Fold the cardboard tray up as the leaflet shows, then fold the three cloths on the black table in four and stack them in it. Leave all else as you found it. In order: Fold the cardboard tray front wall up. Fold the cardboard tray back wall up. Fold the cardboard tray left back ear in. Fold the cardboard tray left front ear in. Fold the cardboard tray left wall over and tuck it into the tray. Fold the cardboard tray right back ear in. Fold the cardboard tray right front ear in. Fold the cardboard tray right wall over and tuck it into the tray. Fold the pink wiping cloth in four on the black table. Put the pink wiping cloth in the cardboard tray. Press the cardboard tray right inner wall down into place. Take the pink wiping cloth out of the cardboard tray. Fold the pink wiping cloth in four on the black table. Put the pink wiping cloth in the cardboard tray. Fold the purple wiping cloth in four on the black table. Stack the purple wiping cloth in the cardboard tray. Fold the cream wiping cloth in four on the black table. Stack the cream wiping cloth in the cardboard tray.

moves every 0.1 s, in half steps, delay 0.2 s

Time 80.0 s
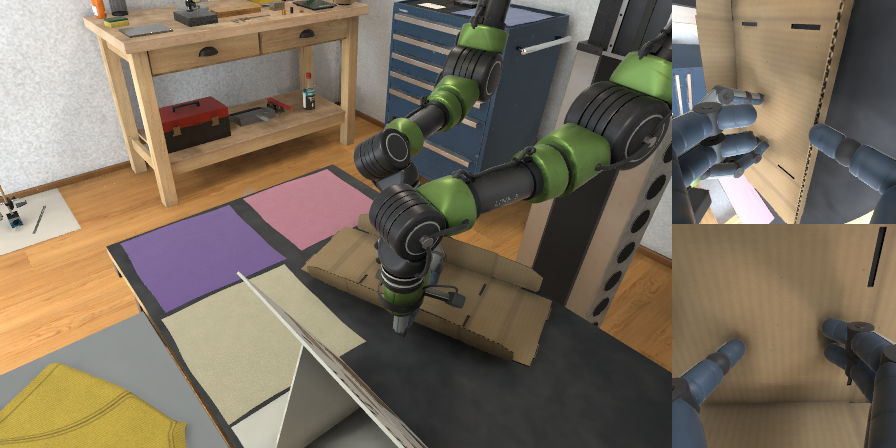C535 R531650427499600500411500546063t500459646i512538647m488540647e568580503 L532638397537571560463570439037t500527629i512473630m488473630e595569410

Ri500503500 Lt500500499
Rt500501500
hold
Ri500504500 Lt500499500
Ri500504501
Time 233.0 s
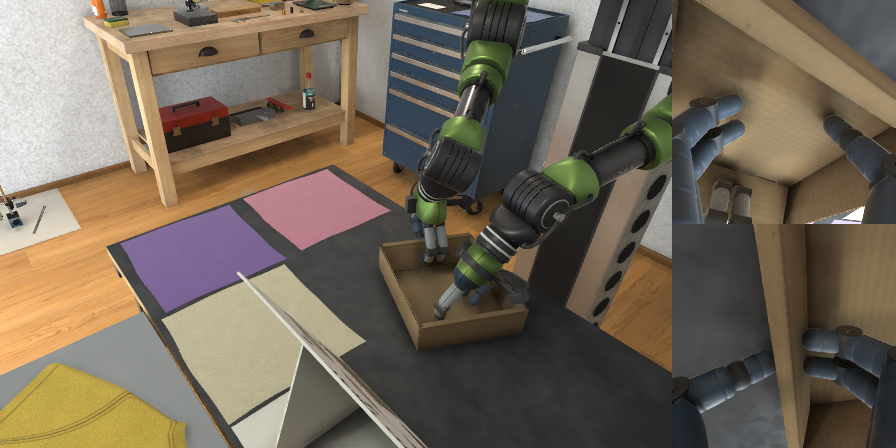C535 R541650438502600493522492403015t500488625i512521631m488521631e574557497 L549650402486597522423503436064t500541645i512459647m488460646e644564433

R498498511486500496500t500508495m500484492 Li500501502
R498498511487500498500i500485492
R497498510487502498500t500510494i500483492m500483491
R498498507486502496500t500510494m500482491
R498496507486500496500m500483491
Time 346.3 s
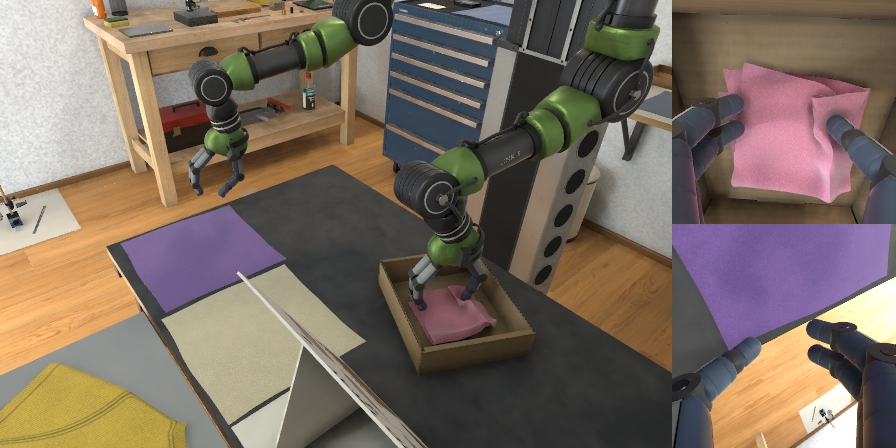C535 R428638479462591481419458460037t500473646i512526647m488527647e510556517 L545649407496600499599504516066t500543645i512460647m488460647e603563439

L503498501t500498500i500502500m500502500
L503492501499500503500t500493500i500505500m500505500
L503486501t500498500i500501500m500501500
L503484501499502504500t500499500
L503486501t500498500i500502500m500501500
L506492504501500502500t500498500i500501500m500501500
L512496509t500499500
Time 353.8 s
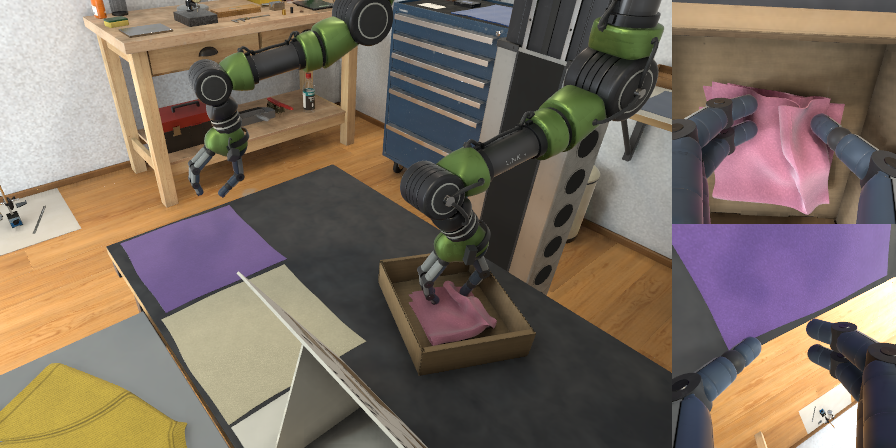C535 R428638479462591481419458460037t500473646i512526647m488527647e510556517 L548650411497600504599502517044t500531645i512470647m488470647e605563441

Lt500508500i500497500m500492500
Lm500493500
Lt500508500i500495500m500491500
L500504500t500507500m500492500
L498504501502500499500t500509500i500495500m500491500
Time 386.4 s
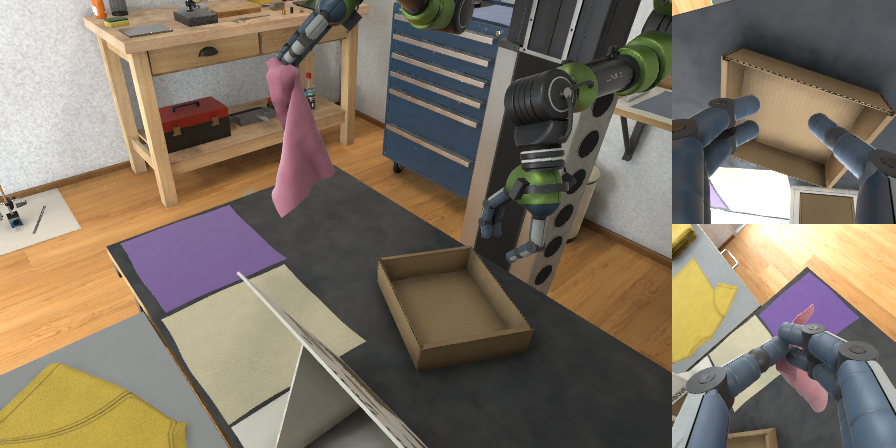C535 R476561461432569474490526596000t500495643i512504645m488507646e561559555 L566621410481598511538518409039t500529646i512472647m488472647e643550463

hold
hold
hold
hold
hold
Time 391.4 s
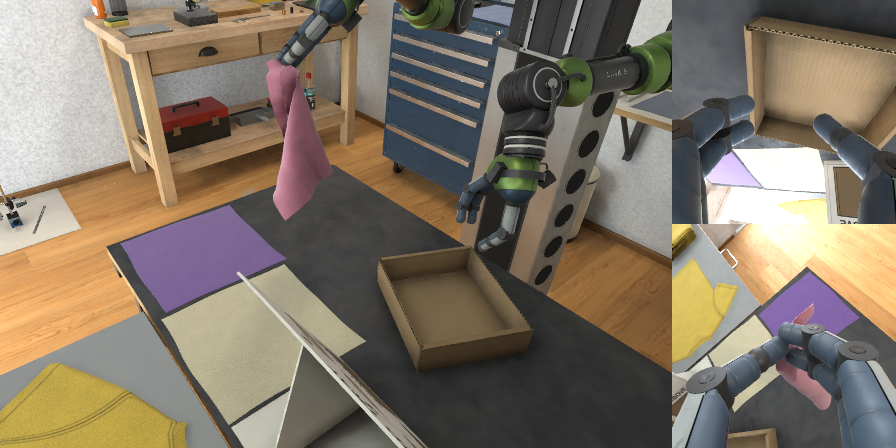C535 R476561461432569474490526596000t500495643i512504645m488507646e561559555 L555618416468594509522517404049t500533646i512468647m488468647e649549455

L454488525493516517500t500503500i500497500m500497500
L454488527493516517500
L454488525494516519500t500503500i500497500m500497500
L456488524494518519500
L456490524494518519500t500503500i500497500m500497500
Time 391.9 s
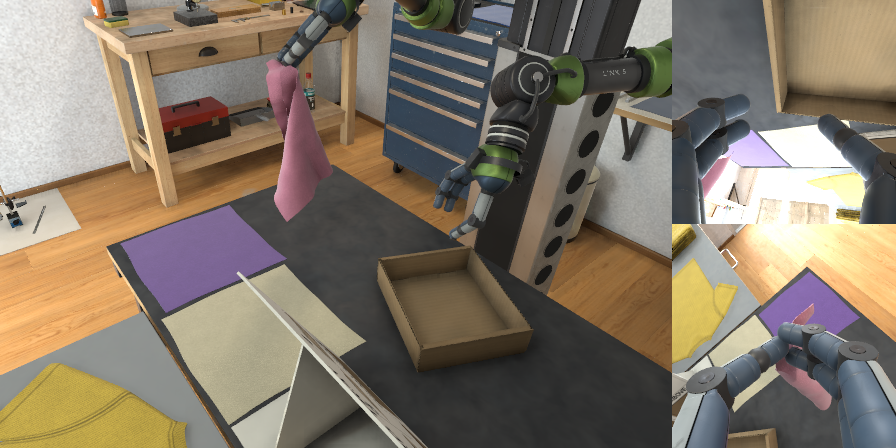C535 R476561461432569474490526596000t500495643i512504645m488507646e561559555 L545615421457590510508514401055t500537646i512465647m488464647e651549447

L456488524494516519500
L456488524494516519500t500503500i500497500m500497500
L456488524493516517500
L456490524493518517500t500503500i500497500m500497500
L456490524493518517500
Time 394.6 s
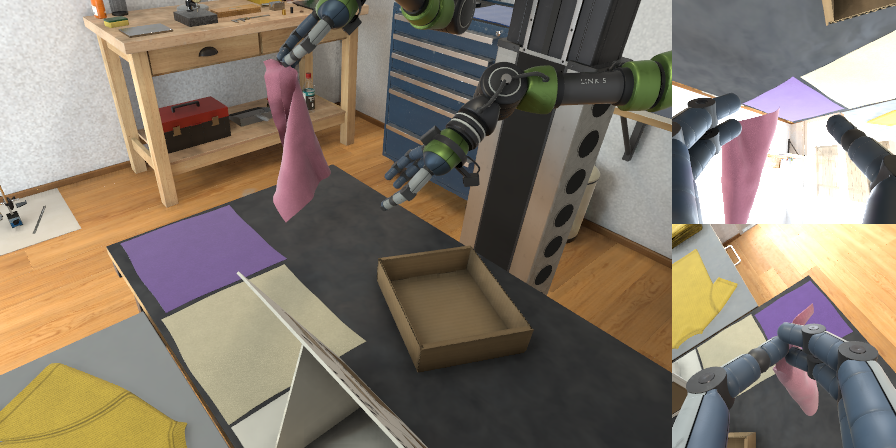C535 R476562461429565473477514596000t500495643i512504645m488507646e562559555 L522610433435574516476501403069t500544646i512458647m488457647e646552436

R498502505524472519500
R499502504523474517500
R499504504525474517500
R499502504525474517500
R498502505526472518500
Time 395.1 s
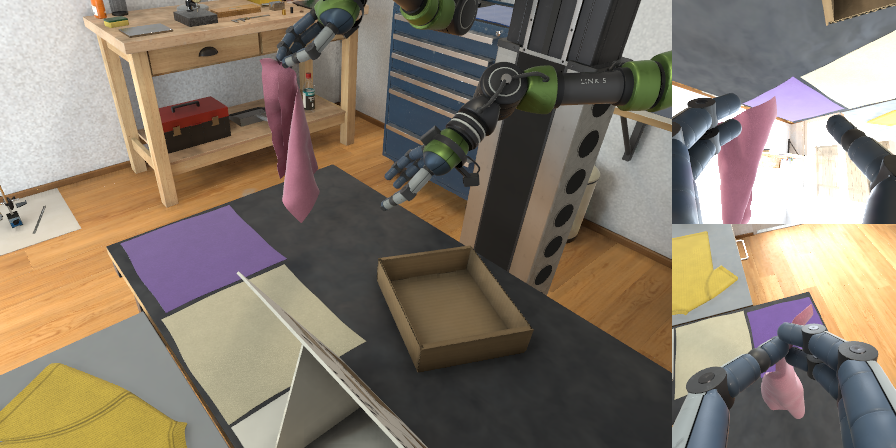C535 R475562462427561470457493590000t500495643i512504645m488507646e563559553 L522610433435574516476501403069t500544646i512458647m488457647e646552436

R498502505524472519500
R498502505523474517500
R500504506523474517500
R500502506523474517500
R500502506526474518500
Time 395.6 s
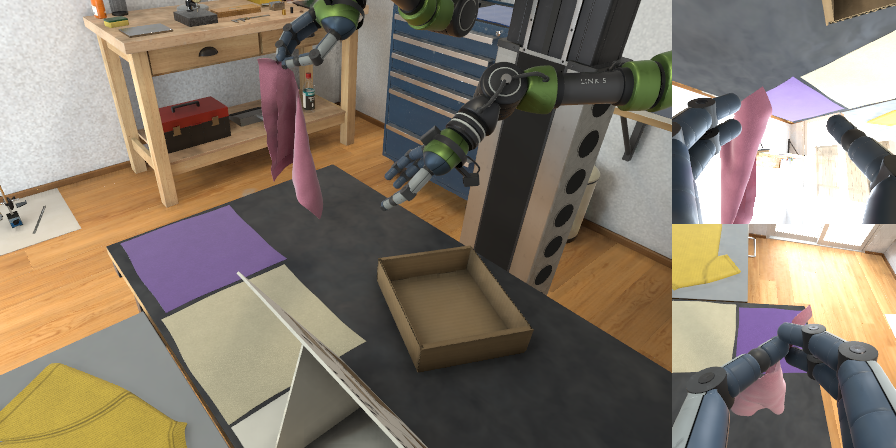C535 R475563462425556465442471576000t500495643i512504645m488507646e563560551 L522610433435574516476501403069t500544646i512458647m488457647e646552436

R498502505526474518500
R498502505525474517500
R498504505523472517500
R498502505523472517500
R499502504524474519500
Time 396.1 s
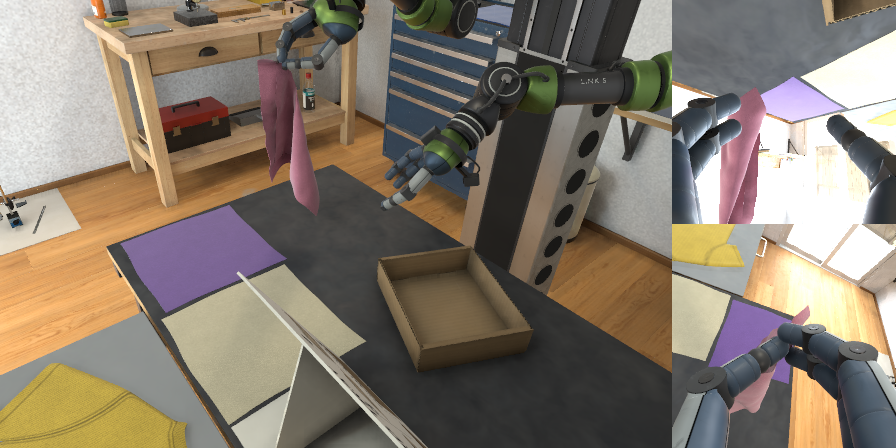C535 R474563463425553460435450557000t500495643i512504645m488507646e562560550 L522610433435574516476501403069t500544646i512458647m488457647e646552436

R499502504524474519500
R499502504525474517500
R498502505525474517500
R498502505525474517500
R498502505524474519500
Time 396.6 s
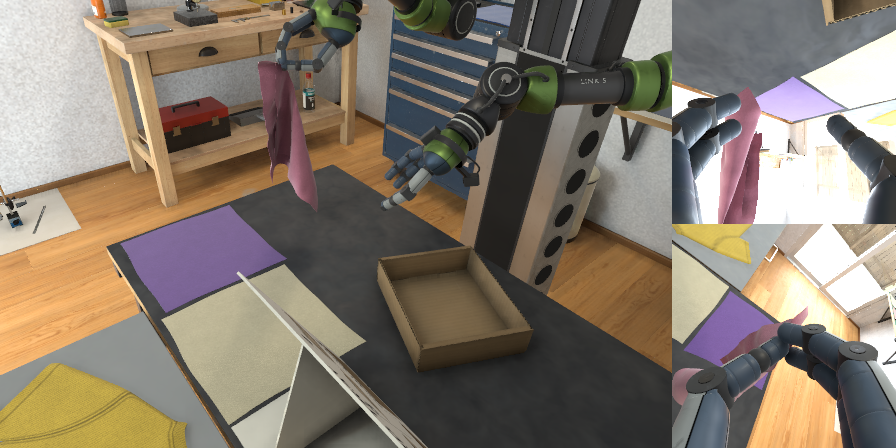C535 R474564464427550454434433533000t500495643i512504645m488507646e561561548 L522610433435574516476501403069t500544646i512458647m488457647e646552436

R498502505524474519500
R498502505524474519500
R499502504523472517500
R498502505523472517500
R498502505525474517500
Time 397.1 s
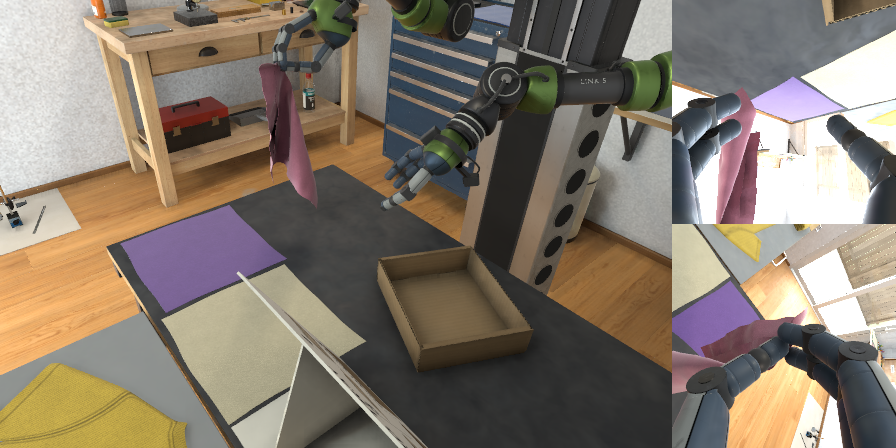C535 R473565465430549449440420507000t500495643i512504645m488507646e559561547 L522610433435574516476501403069t500544646i512458647m488457647e646552436

R498502505526474518500i500498499
R499500504524474519500
R498502505524474519500
R498500505523476517500
R499500504517482511500
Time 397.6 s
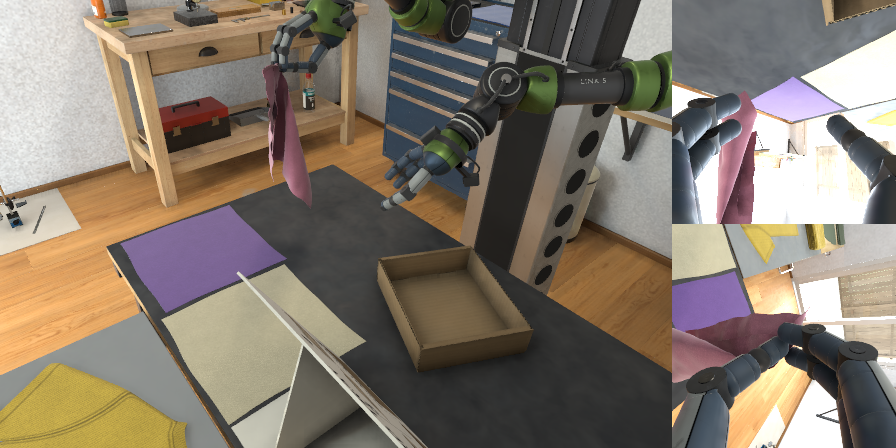C535 R473565466434550443453414480000t500495643i512504645m488507646e558562546 L521610433435574516476501403069t500544646i512458647m488457647e646552436

hold
hold
hold
hold
hold
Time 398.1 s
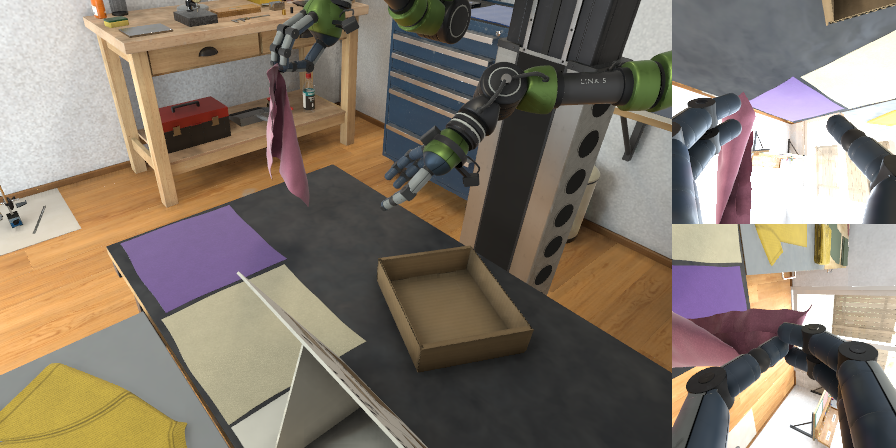C535 R473565466437551441462414466000t500495643i512504645m488507646e557562545 L521610433435574516476501403069t500544646i512458647m488457647e646552436

hold
hold
hold
hold
hold
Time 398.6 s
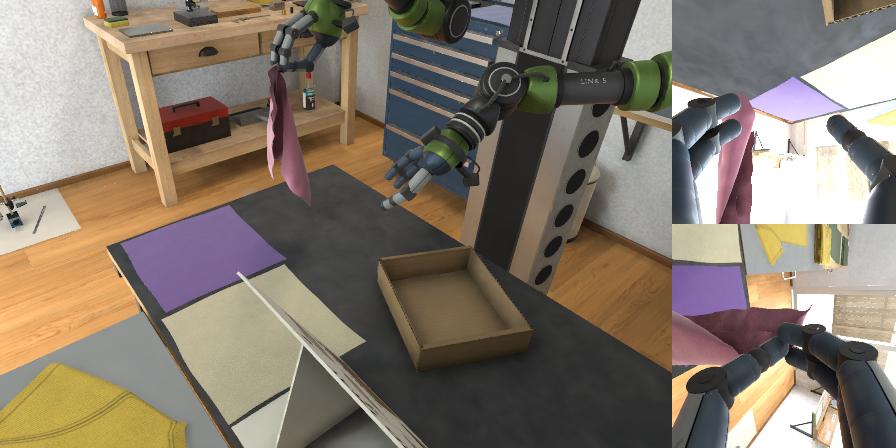C535 R473565466437551441462414466000t500495643i512504645m488507646e557562545 L522610433435574516476501403069t500544646i512458647m488457647e646552436

hold
hold
hold
hold
hold
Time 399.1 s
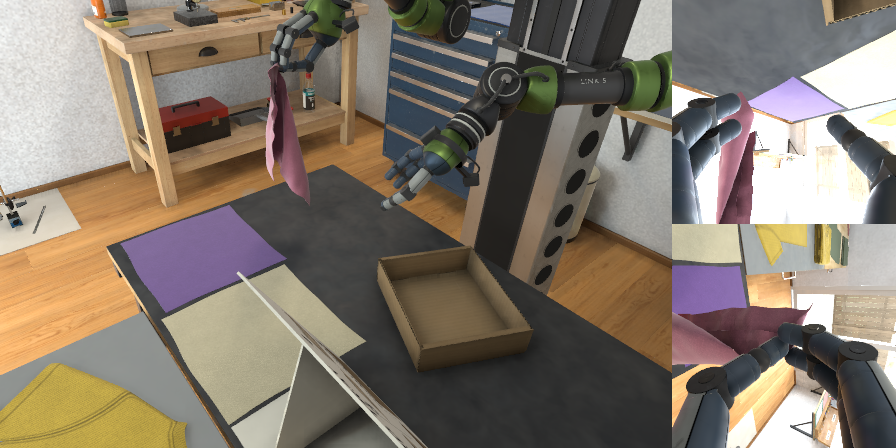C535 R473565466437551441462414466000t500495643i512504645m488507646e557562545 L522610433435574516476501403069t500544646i512458647m488457647e646552436

hold
hold
hold
hold
hold
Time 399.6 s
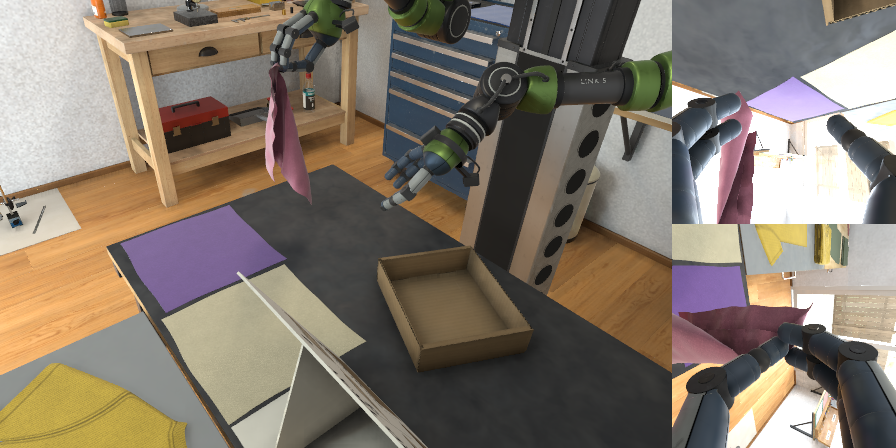C535 R473565466437551441462414466000t500495643i512504645m488507646e557562545 L522610433435574516476501403069t500544646i512458647m488457647e646552436

hold
hold
hold
hold
hold
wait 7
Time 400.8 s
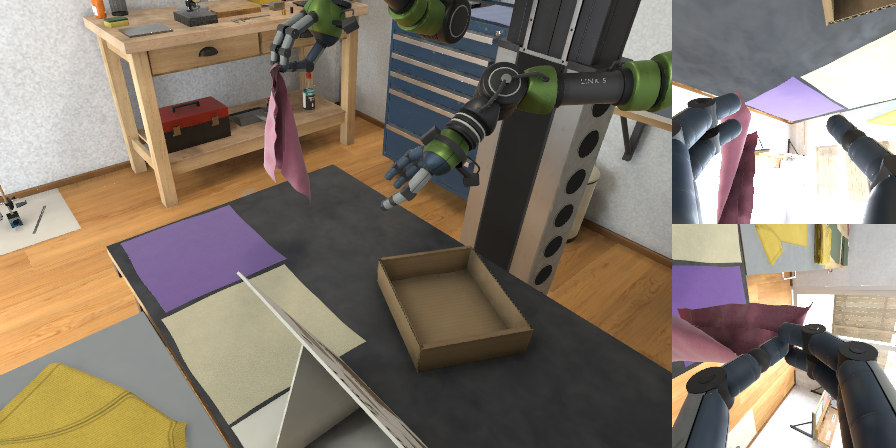C535 R473565466437551441462414466000t500495643i512504645m488507646e557562545 L522610433435574516476501403069t500544646i512458647m488457647e646552436

hold
hold
hold
hold
hold
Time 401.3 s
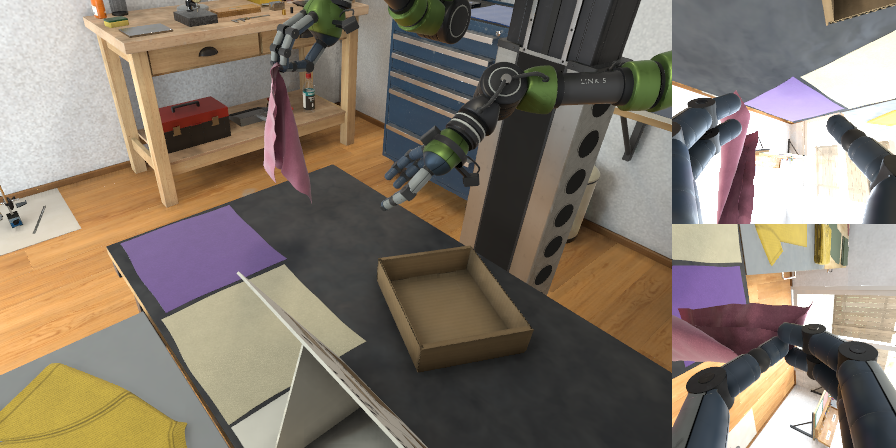C535 R473565466437551441462414466000t500495643i512504645m488507646e557562545 L522610433435574516476501403069t500544646i512458647m488457647e646552436

hold
hold
hold
hold
hold
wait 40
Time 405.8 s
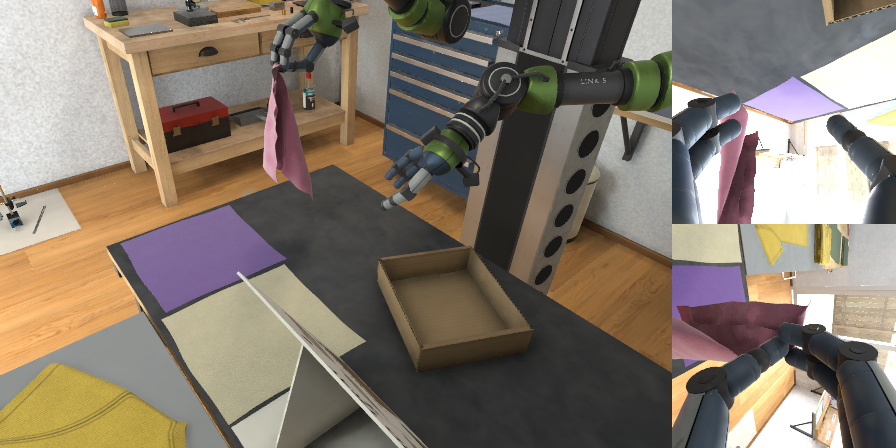C535 R473565466437551441462414466000t500495643i512504645m488507646e557562545 L522610433435574516476501403069t500544646i512458647m488457647e646552436

hold
hold
hold
L481498500501508502500t500498500i500501500m500501500
L464496500501518504500t500495500i500503500m500503500
L449496499504524505500t500497500
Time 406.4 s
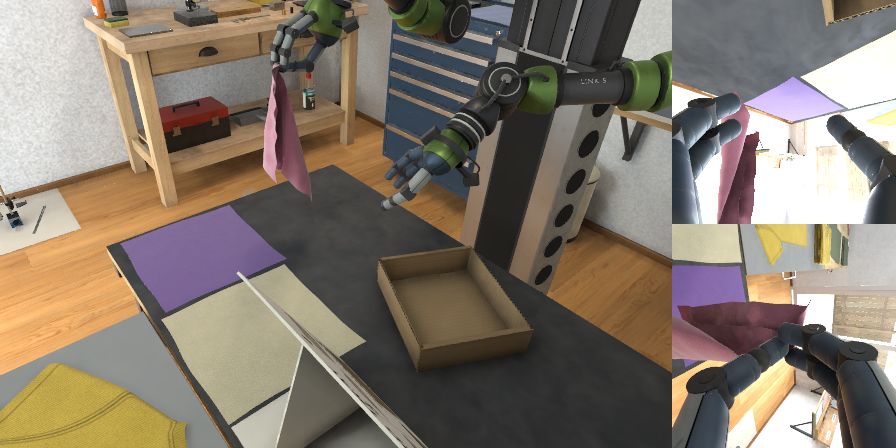C535 R473565466437551441462414466000t500495643i512504645m488507646e557562545 L521610433435574517476501403069t500544646i512458647m488457647e646552436

L445494501505526507500t500492499i500507499m500507499
L443496501505524507500t500498500i500503500m500503500
R500500500 L444496503503524508500t500492499i500506500m500506500
L446496504502526506500t500499500i500500501m500500501
L449496505502526506500t500499500i500502500m500502500
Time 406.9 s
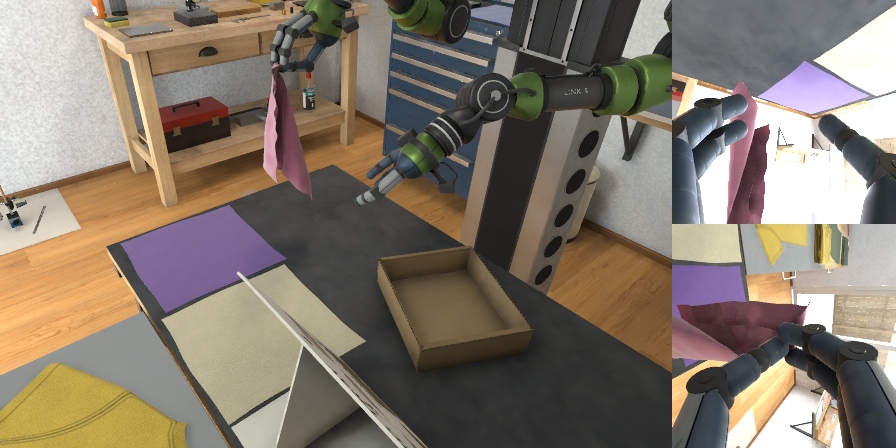C535 R473565466437551441462414466000t500495643i512504645m488507646e557562545 L510609433436571530460502409057t500537645i512463646m488463646e639555442

L448496508503526508500m500501500
L448498510503526508500t500499501i500503500m500503500
L448500510505526507500t500494499i500504499m500504499
L449498512504526505500t500497500i500503500m500503500
L450498514504524505500t500494499i500505499m500505499
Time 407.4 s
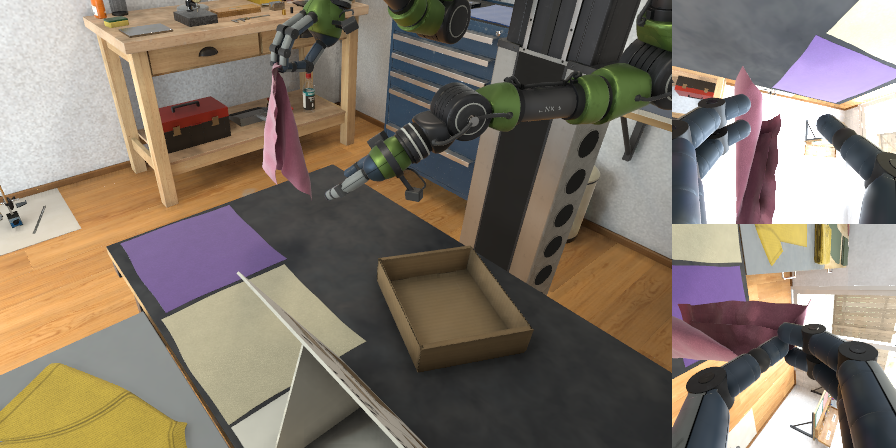C535 R473565466437551441462414466000t500495643i512504645m488507646e557562545 L499609435440568543443501418052t500535645i512466647m488466647e627560444

L450498516502524506500t500488497i500510498m500511498
L453500517502522506500t500498500i500502500m500502500
L452500519502522506500t500493499i500506500m500506500
L452502521503520503500t500505502i500498501m500497501
L451504524503520503500t500503501i500498501m500499501
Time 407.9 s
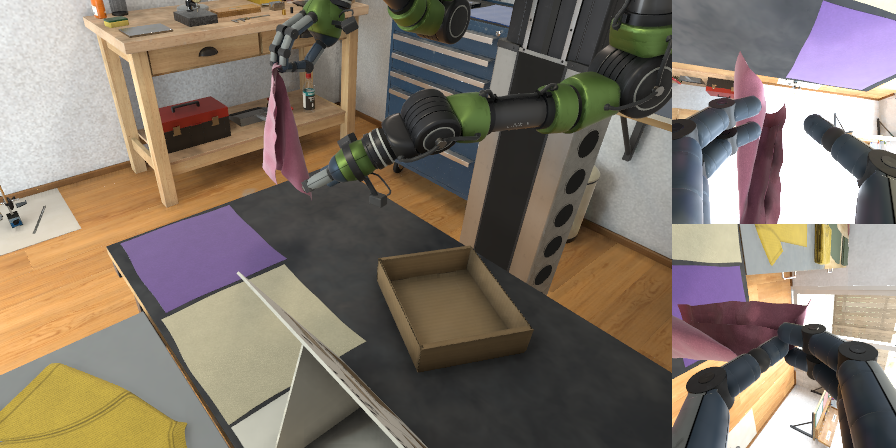C535 R472565466437551441462414466000t500495643i512504645m488507646e557562545 L488609438446564555429501430035t500526644i512473645m488473645e614562442

L454506525503518501500i500498501
L452506528503518501500
L455508529501518502500t500495499i500504499m500503499
L458508530501518502500t500499500i500502500m500502500
L471506521501512502500t500494499i500505499m500505499
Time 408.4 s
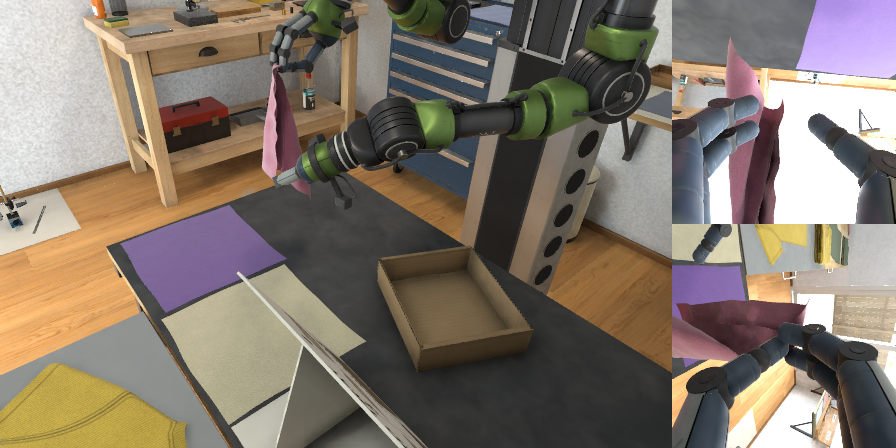C535 R472566466437551441462414466000t500495643i512504645m488507646e557562545 L477610443454562564419501441039t500528645i512472647m488472647e602564439

Lt500501501i500499501m500499501
Li500499501m500499501
L503498501t500503501
hold
hold
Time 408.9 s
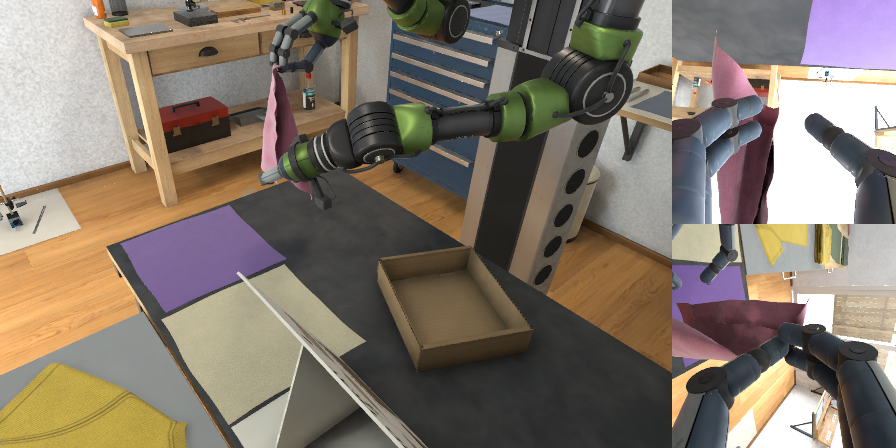C535 R472566466437551441462414466000t500495643i512504645m488507646e557562545 L472611447458561567416500446035t500526645i512474647m488474647e594563437

hold
hold
hold
hold
hold
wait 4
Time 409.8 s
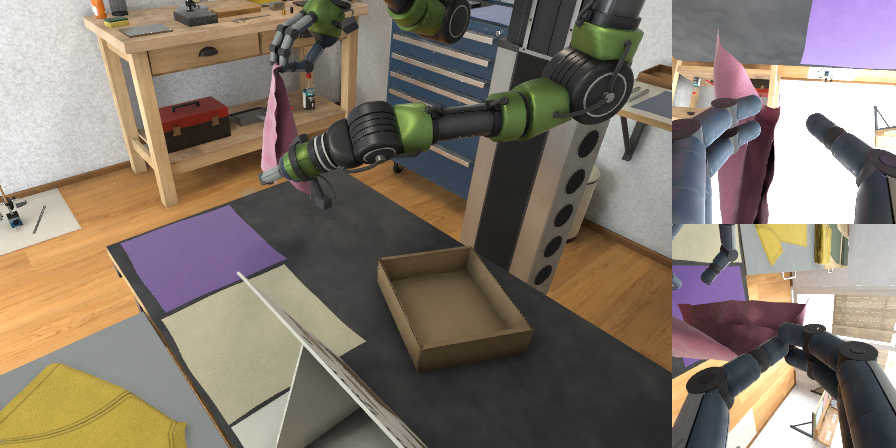C535 R472565466437551441462414466000t500495643i512504645m488507646e557562545 L472611447458561567416500446036t500527645i512474647m488474647e594563437

hold
hold
hold
hold
hold
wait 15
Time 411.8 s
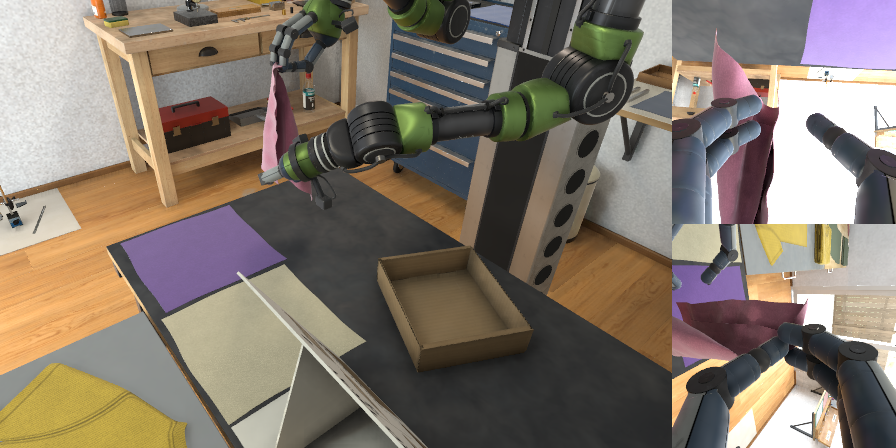C535 R472566466437551441462414466000t500495643i512504645m488507646e557562545 L472611447458561567416500446036t500527645i512474647m488474647e594563437

hold
hold
hold
hold
hold
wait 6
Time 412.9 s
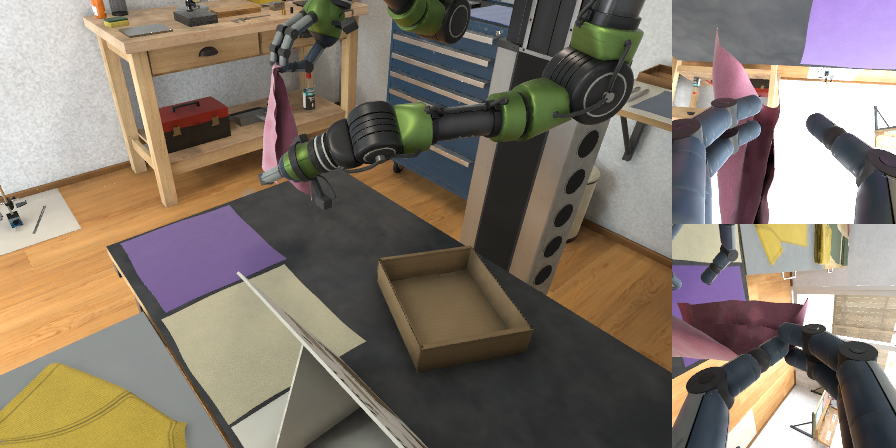C535 R472566466437551441462414466000t500495643i512504645m488507646e557562545 L472611447458561567416500446036t500527645i512474647m488474647e594563437

hold
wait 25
L497506510
L492512520
L488516526
L487514528
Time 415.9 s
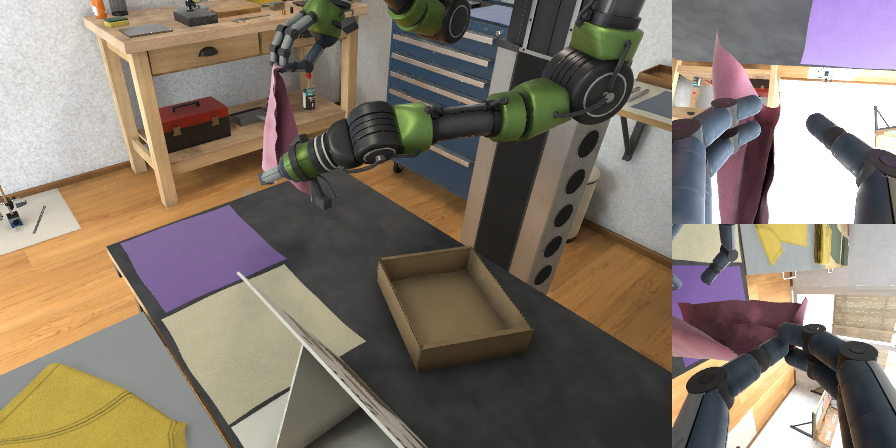C535 R472565466437551441462414466000t500495643i512504645m488507646e557562545 L472611447458561567416500446036t500527645i512474647m488474647e594563437

L486512526
L488510526
L489510527
L487508530
L487506530
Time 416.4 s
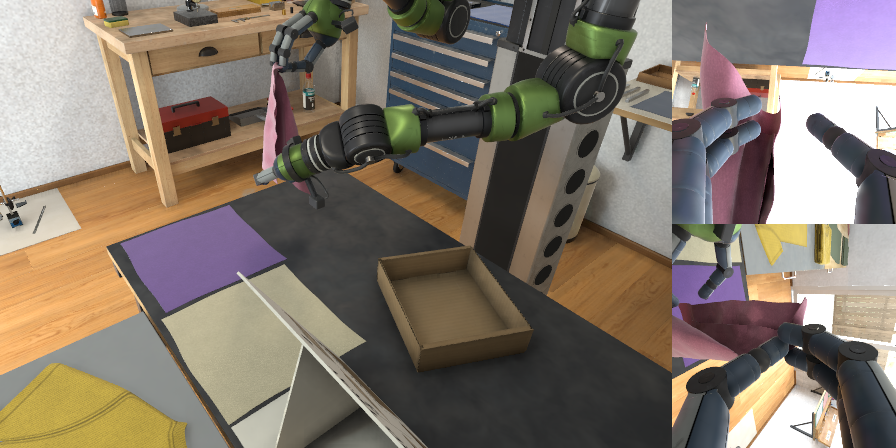C535 R472566466437551441462414466000t500495643i512504645m488507646e557562545 L469615452458561567416500446036t500527645i512474647m488474647e591563437

L487504528
L489504523
L492504518
hold
hold
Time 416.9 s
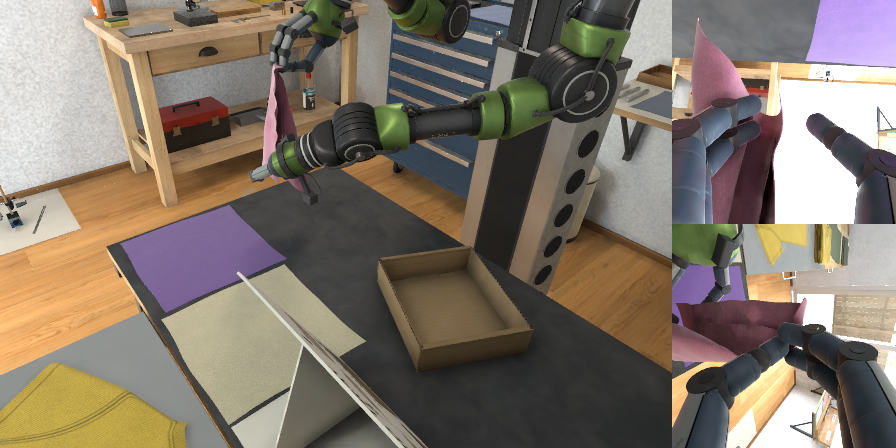C535 R472565466437551441462414466000t500495643i512504645m488507646e557562545 L466616458458561567416500446036t500527645i512474647m488474647e588563437

hold
Lt500497500i500503500m500503500
Lt500495499i500505499m500505499
Lt500497500i500503500m500503500
Lt500494498i500506498m500506498
